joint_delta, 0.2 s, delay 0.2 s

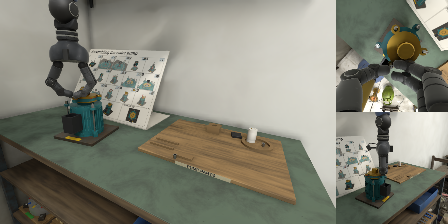R joints 94 25 -118 115 -64 -7 -122, 623 -65 162, -1 0 -100, 48 -88 0, 3, tips 0 -15 159, 15 12 160, -15 9 160. Torso joints 901. Base. Camera 141 -498 303, 93 20 -30, 22 -97 4

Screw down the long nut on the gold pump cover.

R474505537498466486892497t500506497i500495498m500499498 B500500500
